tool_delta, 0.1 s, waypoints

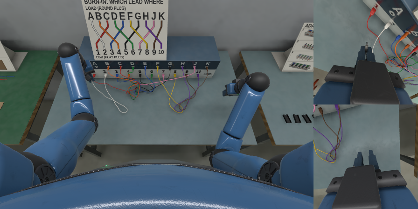R 367 642 407, 0 93 38, 100 0 0, 21. L -372 660 515, 0 99 14, 89 -6 44, 8. Base. Head 0 62. Camera 803, 0 88 47, 100 0 0

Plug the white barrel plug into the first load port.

R500500500500501500500 L565532527497506553492 B500500500 E495500
